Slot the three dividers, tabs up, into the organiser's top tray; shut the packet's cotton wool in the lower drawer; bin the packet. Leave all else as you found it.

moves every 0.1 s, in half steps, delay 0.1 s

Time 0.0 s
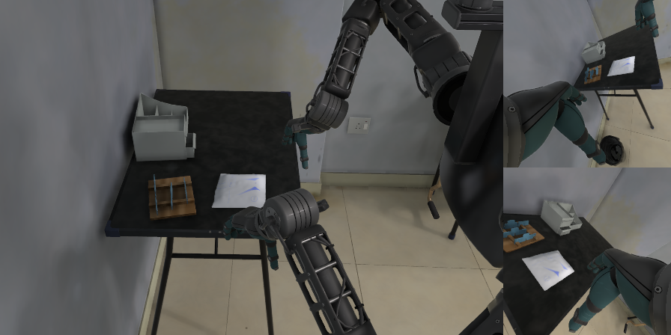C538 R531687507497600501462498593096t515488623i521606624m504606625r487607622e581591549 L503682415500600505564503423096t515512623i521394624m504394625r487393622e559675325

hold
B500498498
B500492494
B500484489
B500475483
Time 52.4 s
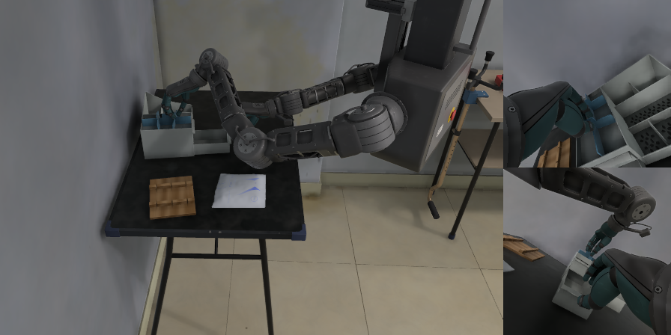C538 R485722591436576489424435495031t515524625i521569625m504570625r487570622e608703652 L437704587484598492597518519012t515466624i520440625m504437625r487444621e504691516

L502466500t500502500m500501500r500494500
L502474500i501501500
Li501502500
hold
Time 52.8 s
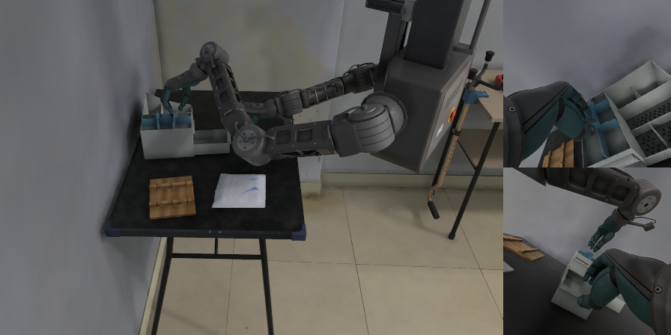C538 R485722591436576489424435495031t515524625i521569625m504570625r487570622e608703652 L438698587483598492597518519018t515470624i521436625m504437625r487437621e503688517

hold
L497500510500510500500
L495502521500522498500
L494502529497530496500
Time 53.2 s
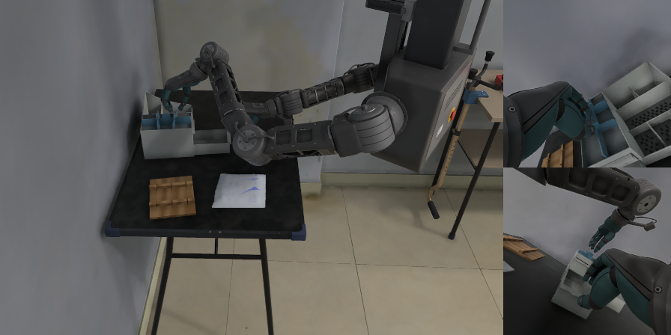C538 R485722591436576489424435495031t515524625i521569625m504570625r487570622e608703652 L437698588483598493597518515018t515470624i521437626m504437625r487436621e503689516

L493504533497534496500
L493508533497534496500e496492499
L492516527497530496500
L494528515500518498500
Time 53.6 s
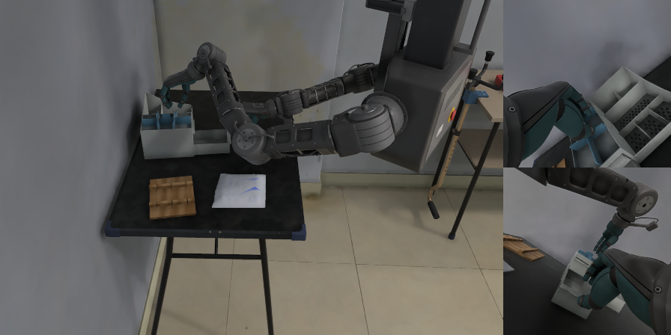C538 R485722591436576489424435495031t515524625i521569625m504570625r487570622e608703652 L436700595485599494598515491018t515470624i521437626m504437625r487436621e503688517

L497538507500508498500
L496532501
L490518499
L486504498
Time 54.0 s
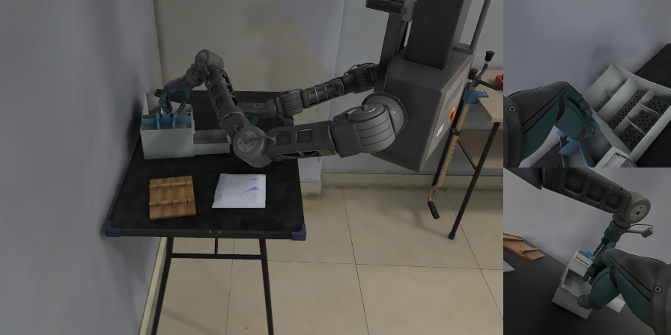C538 R485722591436576489424435495031t515524625i521569625m504570625r487570622e608703652 L435706596486599494598513485018t515470624i521437626m504437625r487436621e503689516

L486500498
hold
hold
hold
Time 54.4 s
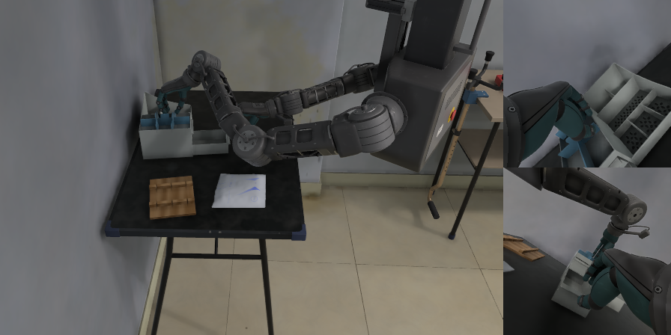C538 R485722591436576489424435495031t515524625i521569625m504570625r487570622e608703652 L433706596486599495598514485019t515471624i521437626m504437625r487436621e503689516

L506476497
L515450494500500502500t500498500
L526428482501502508500t500499500
L534426469502506514500
